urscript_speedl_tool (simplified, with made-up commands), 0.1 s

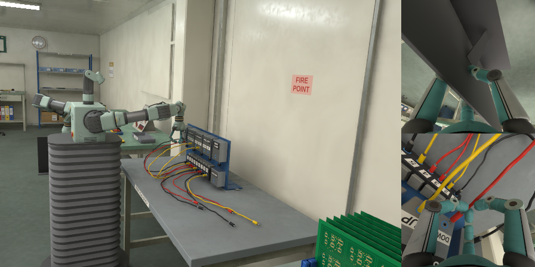R -119 468 2174, 3 100 1, -67 2 74, 10, tips 0 -8 134, 17 11 130, -8 7 135. L -1016 599 2565, -12 97 22, 43 25 -87, 0, tips 0 7 147, 5 -6 146, -4 -6 145. Base. Camera 650, 1 18 98, 100 -6 0

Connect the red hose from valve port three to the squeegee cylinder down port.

right: speedl(in_tool([-0.024, -0.006, 0.005, 0.03, 0.01, 0.07]), a=5)
right: rq_move(255)
right: set_thumb([0.000, 0.000, 0.000])
right: set_index([0.000, 0.000, 0.000])
right: set_middle([0.000, 0.000, 0.000])
left: speedl(in_tool([0.000, 0.000, 0.000, 0.00, 0.00, 0.00]), a=5)
left: rq_move(152)
left: set_thumb([0.000, 0.000, 0.000])
left: set_index([0.000, 0.000, 0.000])
left: set_middle([0.000, 0.000, 0.000])
set_base([0.000, 0.000, 0.00])
